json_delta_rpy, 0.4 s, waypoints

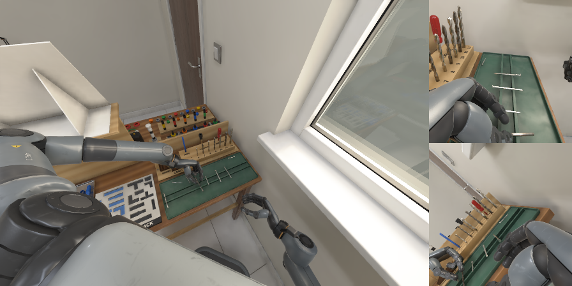R 364 -19 57, -9 98 -18, 99 6 -16, 30, tips 17 23 123, 26 70 125, 6 70 124, -15 70 121. L 406 218 35, -36 -52 -77, -90 43 12, 2, tips 17 -33 124, 25 -60 125, 6 -44 75, -13 -40 66. Base. Head 20 48. Camera 124 27 665, 63 23 -74, 34 -94 0

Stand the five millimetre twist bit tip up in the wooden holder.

{"right": {"position": {"x": 0.0, "y": -0.1, "z": 0.0}, "thumb": {"thumb_x": 0.1, "thumb_y": -0.3, "thumb_z": 0.4}, "index": {"index_x": 0.0, "index_y": -0.3, "index_z": 0.1}, "middle": {"middle_x": 0.0, "middle_y": -0.4, "middle_z": 0.1}, "ring": {"ring_x": -0.2, "ring_y": 0.2, "ring_z": 0.1}}, "left": {"position": {"x": -4.5, "y": -4.2, "z": -17.7}, "rotation": {"roll": 0.1, "pitch": 0.1, "yaw": 1.6}, "thumb": {"thumb_x": 0.0, "thumb_y": 0.8, "thumb_z": 0.3}, "index": {"index_x": -0.2, "index_y": 0.1, "index_z": 0.6}, "middle": {"middle_x": 0.0, "middle_y": 0.0, "middle_z": 0.1}, "ring": {"ring_x": 0.0, "ring_y": 0.0, "ring_z": 0.1}}}
